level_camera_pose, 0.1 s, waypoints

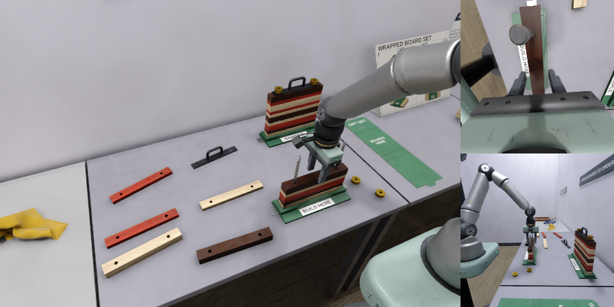R 255 655 625, 0 100 0, -39 0 92, 46. Camera 777, 0 68 74, 100 1 0
R564664406500600500461500592046

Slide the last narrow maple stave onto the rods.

R560653409501600500461500592046
